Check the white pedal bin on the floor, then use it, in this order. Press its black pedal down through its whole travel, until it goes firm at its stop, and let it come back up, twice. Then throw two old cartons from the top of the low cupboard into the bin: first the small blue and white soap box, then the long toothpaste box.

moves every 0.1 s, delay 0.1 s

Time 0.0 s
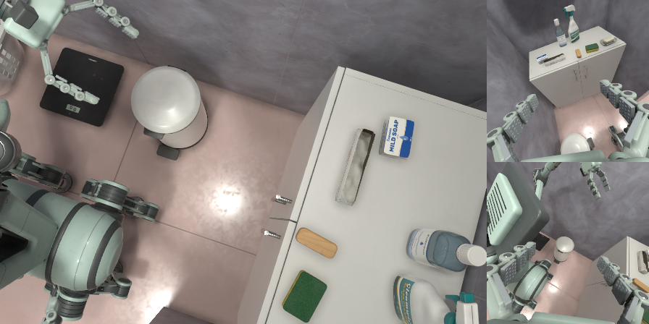C583 R414655219502558581600494501116e391686121 L446660311574556461452503412116e351687367

hold
R500503500 L500503500
R500510500e500510500 L500510500e500510500
R500518500e500518500 L500518500e500518500
R501522500e500522500 L500522500e500521500
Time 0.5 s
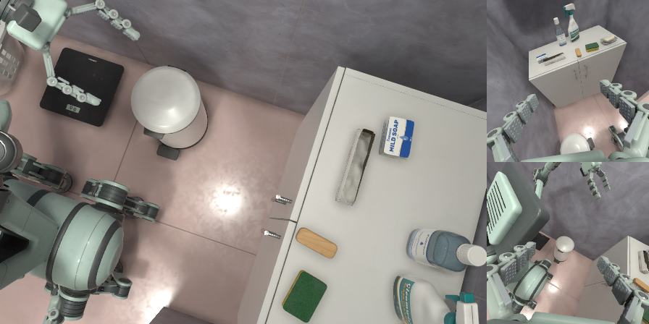C583 R414658219502558581600494501116e391688120 L446663311574556461452503412116e351689367

R500519500e500520500 L500519500e500520500
R500514500e500516501 L500514500e501515499
R500507500 L500507500
hold
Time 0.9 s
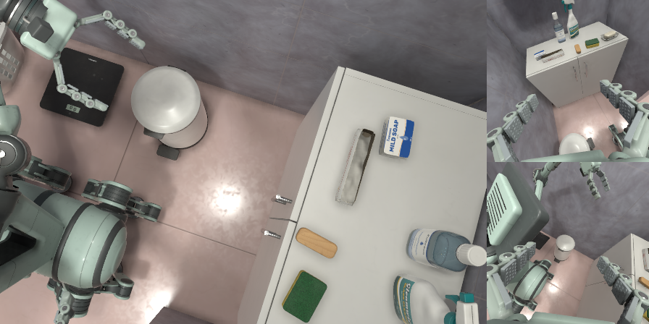C583 R414666219502558582600495501116e391696120 L446671311574556461452503412116e351697367

hold
hold
R500500500
L502502499500501500460
L511511494500503502460
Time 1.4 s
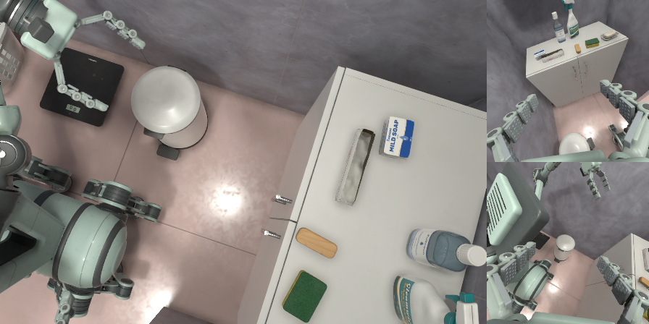C583 R414666219502558581600494501116e391697120 L446671311574556461452503412116e351698367

L521523489501506505460
L527532485501509506500
L530537483500511506460
L530540481499511507460
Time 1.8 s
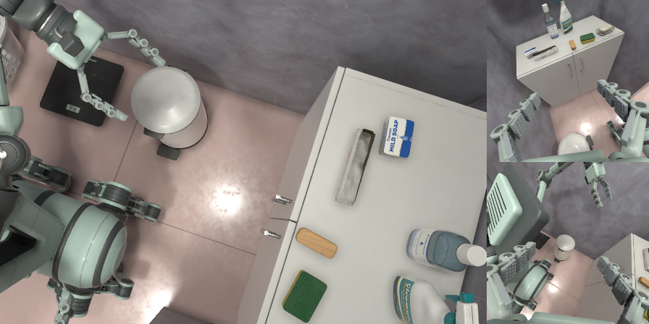C583 R414666219502558581600494501116e391697121 L454680306566560456444501417103e359699368

L530542481499510507460
L528542482499509505460
L527543483499509505460
L525544483499509504460
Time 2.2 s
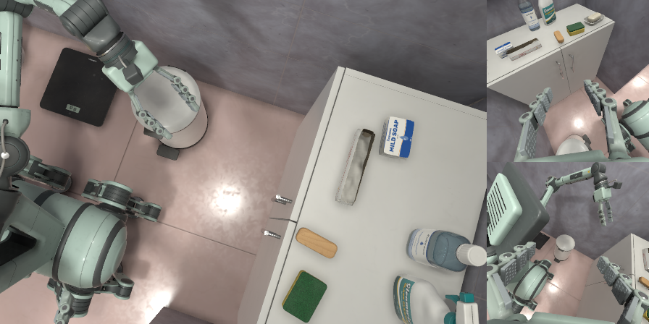C583 R414666219503558581600494501116e391697121 L467698298552566445432494427060e374703369

L524546484498509504460
L522546485498508503468
L521547486498507503500
L518548486497507502500
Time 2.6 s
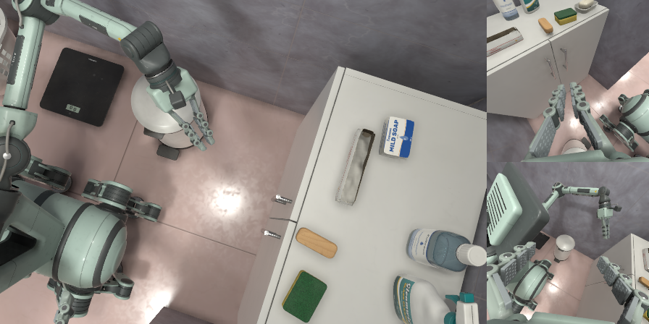C583 R414666219503558581600494501116e391697121 L478718291539567437423487438004e386709369

L516550487496506502500
L513551488496505501500
L511551489496505501500
L509551491496504500500
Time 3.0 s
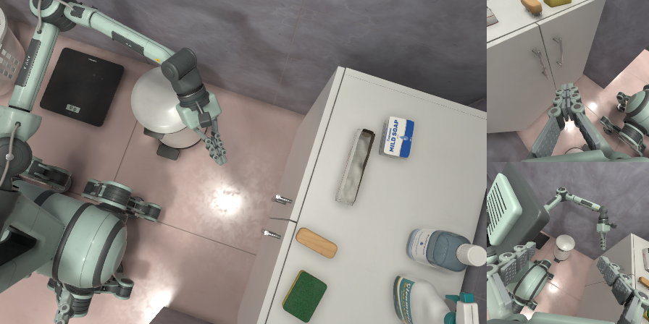C583 R414666219502558581600494501116e391697121 L485741284530565430417481447000e393714367

L507552491496503499500
L504553491496503499500
L502553492495502499500
L499553493495500499500
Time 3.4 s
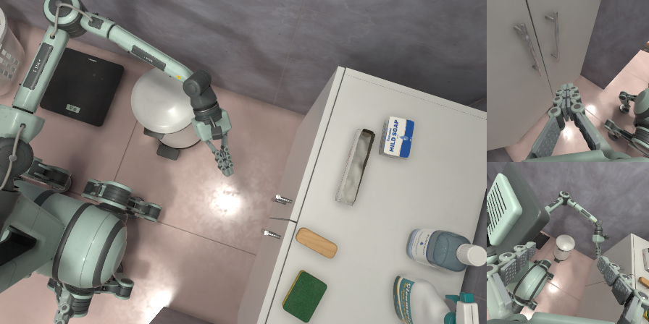C583 R414666219502558581600494501116e391697121 L488764280526560424414478454000e398719366

L497553493496499498500
L495553493497498498500
L492553494497497498500
L490552494497496498500
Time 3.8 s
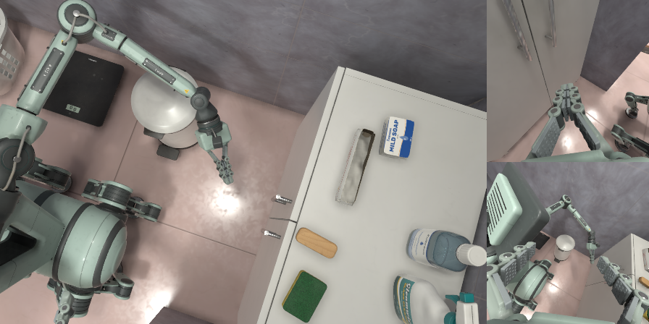C583 R414666219502558581600494501116e391697121 L487788277528553420414477455000e401725364

L489551495498496498500
L486549494499495499500
L485549494500494499500
L483549493501493499500
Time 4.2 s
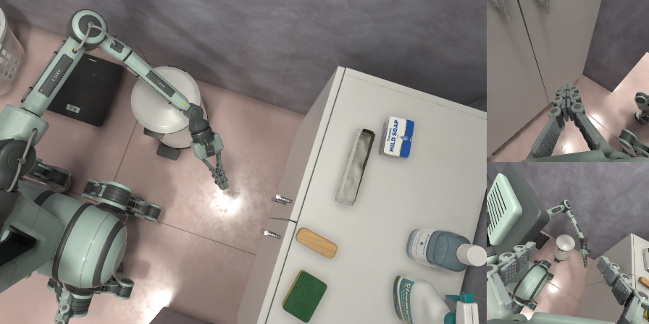C583 R414666219502558581600494501116e391697121 L482811274534549420416477450000e403734363

L482550493502493500500
L480550493502492501500
L478549494503490501500
L476549495504488501500
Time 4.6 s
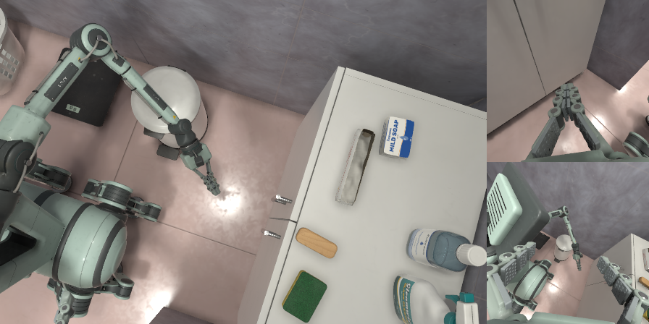C583 R414666219502558581600494501116e391697121 L475833271543551425422478441000e399748360

L475548496504487501500
L473547500505486502500
L471545505506484503500
L470543511507484503500
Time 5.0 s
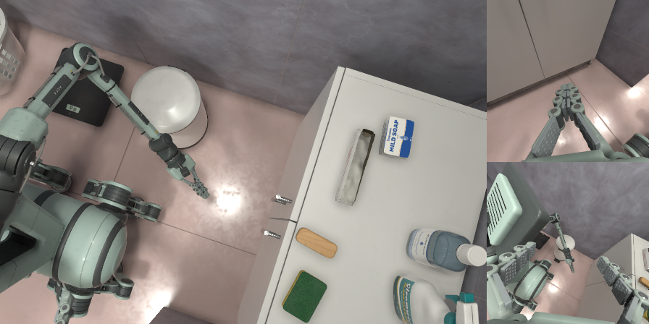C583 R414666219502558581600494501116e391697121 L463854269555556438436480426000e382768356

L469542517508484504500e438534471
L470539523507485504500
L470537527507486504500
L470534530507488505500
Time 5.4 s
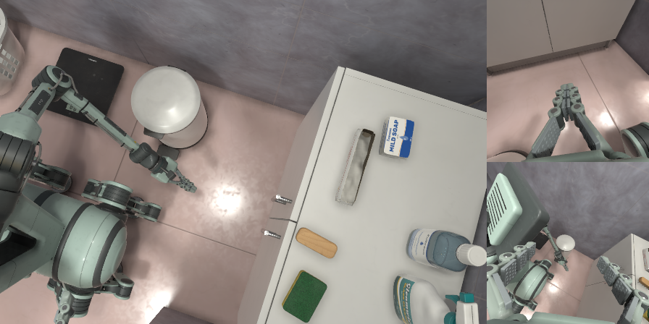C583 R414666219502558581600494501116e391697121 L450873277563565458456486411000e356783344

L470532531506489505500
L470530533505490504500
L469528534505490504500
L470528536505490505500
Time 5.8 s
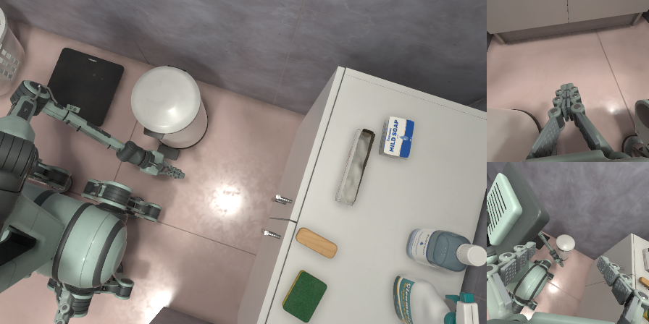C583 R414666219502558581600494501116e391697120 L436887291564573475473492404000e340786335

L473529536505491505500
L477531532505493504500
L481531527505494503500
L486527521504495503500
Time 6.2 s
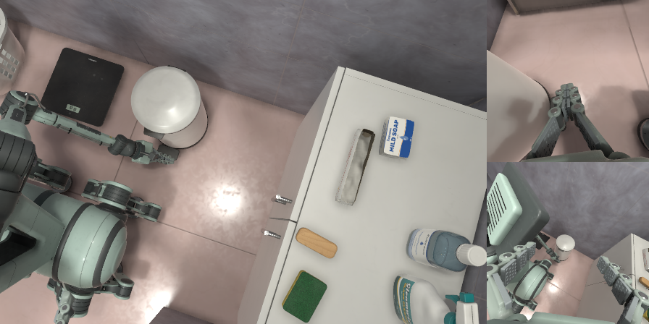C583 R414666219502558581600494501116e391697120 L424901307561578489486497401000e333788328

L489522515502496503500
L494512507
hold
L500500500501500500500
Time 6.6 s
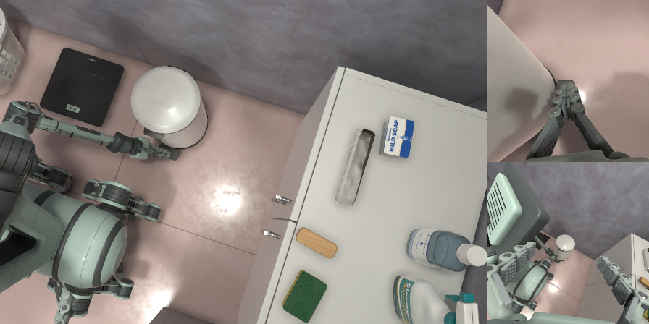C583 R414666219502558581600494501116e391697120 L419910314559581495491500400000e333792322

hold
hold
L500505503501498499500
L498511505503495499500
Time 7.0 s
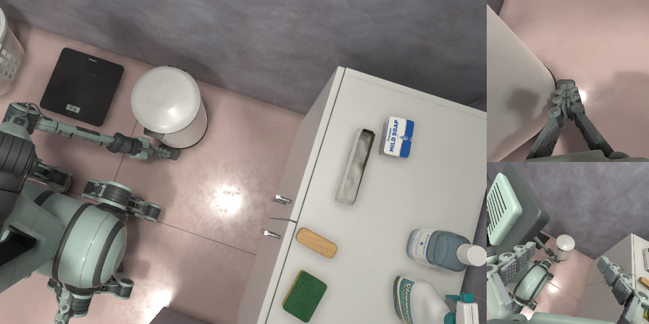C583 R414666219502558581600494501116e391697120 L419910314559581496491501400000e333792322

L497514506503494499500
L497513505503495499500
L498512503
L499511501501499500500
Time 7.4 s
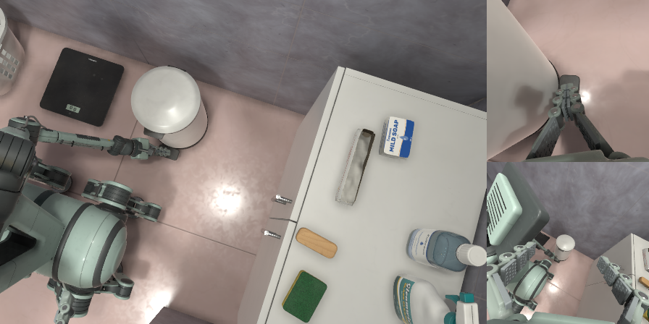C583 R414666219502558581600494501116e391697120 L418915316561580503499505400000e333797310

L500509500
L499508500
L500511500
L500515500
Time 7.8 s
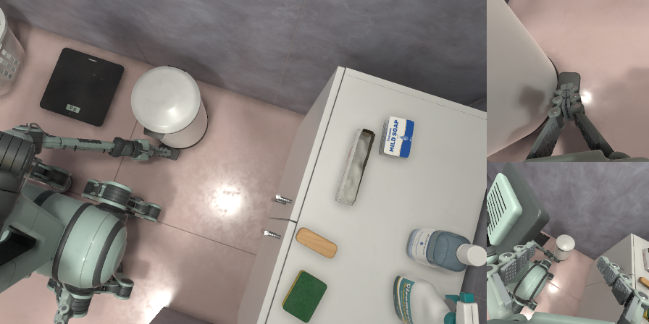C583 R414666219502558582600494501116e391697120 L418919316561579504499506400000e335799306

L500517500
L500517500
L500516500
L500514500
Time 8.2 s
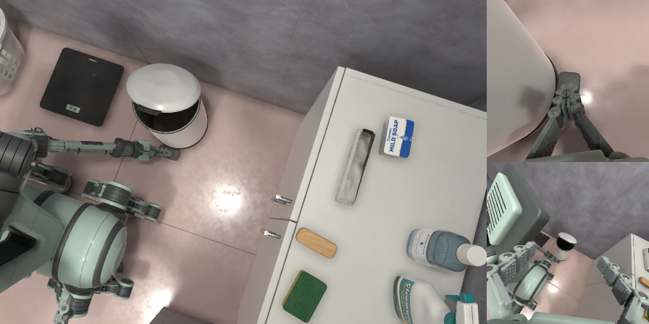C583 R414666219502558582600494501116e391697120 L418923316561579504499506400000e339801303

L500512500
L500509499
L499507499
hold
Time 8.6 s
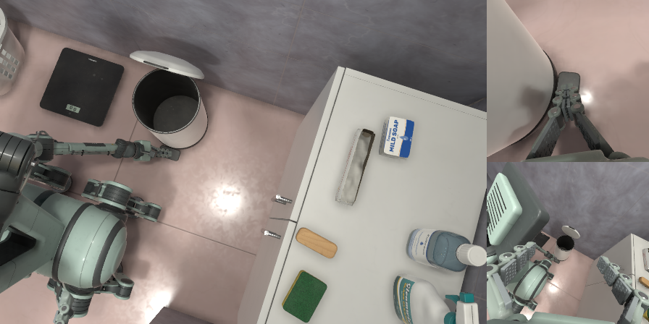C583 R414666219502558582600494501116e391697120 L418926316561579505500506400000e342803301

hold
L500499500
L500491500
L500483500
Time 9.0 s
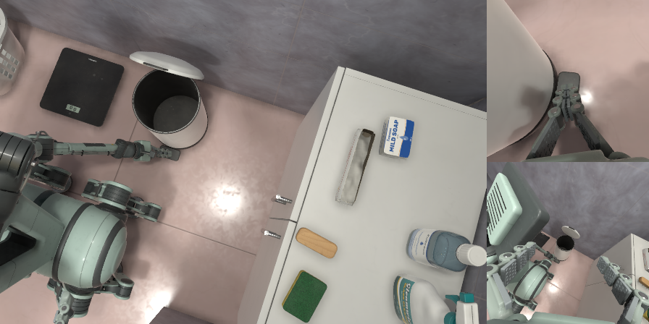C583 R414666219502558581600494501116e391697120 L417926316561579505500506400000e341802302

L500480500500500500500
L500483500
L501487500
L500493499
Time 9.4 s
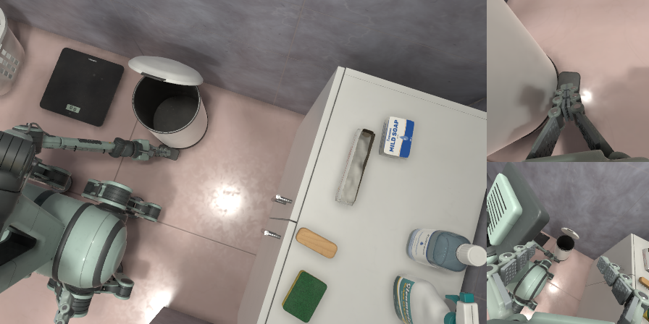C583 R414666219502558581600494501116e391697121 L417918316560580505500506400000e334798307

hold
hold
hold
L500502500
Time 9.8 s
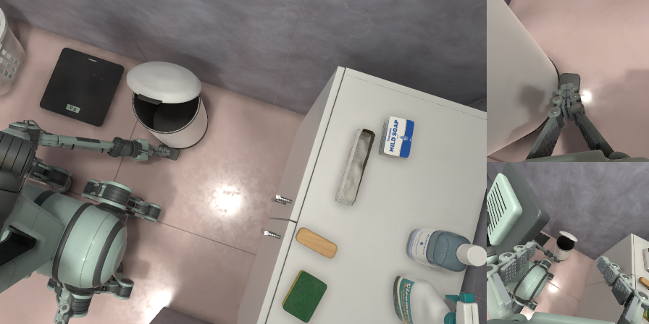C583 R414666219502558581600494501116e391697121 L417916316560580505500506400000e333797309

L500503500
L501505500
L500506500
L499507500
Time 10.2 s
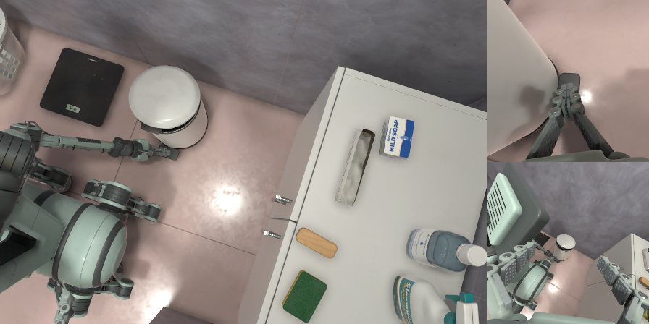C583 R414666219502558581600494501116e391697120 L418917316560580505500506400000e334798308

L500508500
L500511500
L500515500
L500517500
